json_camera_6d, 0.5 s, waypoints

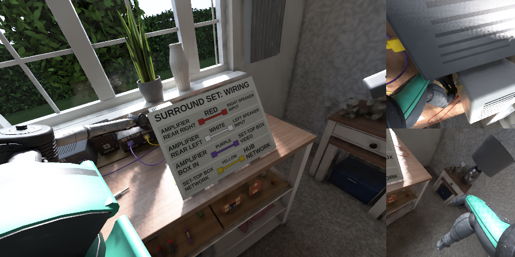R 375 67 267, 16 81 56, 70 -49 52, 96, tips 15 -12 123, 21 106 124, 4 106 125, -13 107 122, -28 104 102. L -114 -31 811, 59 -44 67, -9 -87 -49, 7, tips 13 -38 123, 21 -61 125, 3 -60 124, -10 -43 56, -22 -42 51. Base. Head 46 25. Camera 462, -17 -82 -55
{"right": {"position": [0.375, 0.067, 0.267], "rotation": [-0.695, -0.306, 0.651, 0.701, -0.493, 0.516], "gripper": 0.096, "thumb": [0.015, -0.012, 0.123], "index": [0.021, 0.106, 0.124], "middle": [0.004, 0.106, 0.125], "ring": [-0.013, 0.107, 0.122], "little": [-0.028, 0.104, 0.102]}, "left": {"position": [-0.114, -0.031, 0.811], "rotation": [-0.800, -0.235, 0.552, -0.086, -0.865, -0.494], "gripper": 0.007, "thumb": [0.013, -0.038, 0.123], "index": [0.021, -0.061, 0.125], "middle": [0.003, -0.060, 0.124], "ring": [-0.010, -0.043, 0.056], "little": [-0.022, -0.042, 0.051]}, "base": [0.000, 0.000, 0.000], "head": [0.802, 0.432]}

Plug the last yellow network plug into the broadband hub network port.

{"right": {"position": [0.375, 0.067, 0.268], "rotation": [-0.694, -0.305, 0.652, 0.701, -0.493, 0.516], "gripper": 0.096, "thumb": [0.015, -0.012, 0.123], "index": [0.021, 0.106, 0.124], "middle": [0.004, 0.106, 0.125], "ring": [-0.013, 0.107, 0.122], "little": [-0.028, 0.104, 0.102]}, "left": {"position": [-0.116, -0.035, 0.817], "rotation": [-0.803, -0.233, 0.548, -0.089, -0.863, -0.498], "gripper": 0.000, "thumb": [0.020, -0.071, 0.104], "index": [0.020, -0.041, 0.117], "middle": [0.005, -0.043, 0.115], "ring": [-0.010, -0.043, 0.055], "little": [-0.021, -0.041, 0.052]}, "base": [0.000, 0.000, 0.000], "head": [0.802, 0.432]}
